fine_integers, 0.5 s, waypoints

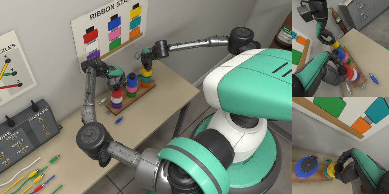R 542 -193 163, 0 0 -100, 91 -42 0, 29, tips 15 25 124, 24 68 125, 6 69 125, -10 43 56, -22 42 51. L 542 5 164, -1 1 -100, 2 100 1, 29, tips 15 -24 125, 23 -68 125, 7 -68 126, -10 -43 56, -22 -42 51. Base. Camera -38 484 1081, 39 -46 -80, -71 -70 7
54208,-19347,16278,26433,16964,-88,2886,1501,2465,12411,2376,6847,12547,580,6856,12536,-1014,4344,5568,-2206,4224,5079,54214,498,16360,-264,-31350,-172,2916,1452,-2399,12458,2343,-6803,12513,654,-6828,12555,-1019,-4303,5601,-2216,-4203,5089,0,0,0

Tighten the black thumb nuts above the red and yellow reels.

54078,-19373,16399,16649,26702,-76,4056,1506,1963,12415,2388,7469,12540,582,7477,12536,-1010,4163,6063,-2106,3974,5429,54048,497,16351,13140,-28479,-68,4019,1452,-1954,12453,2353,-7403,12519,656,-7528,12560,-1015,-4024,6135,-2157,-4026,5512,9,43,2
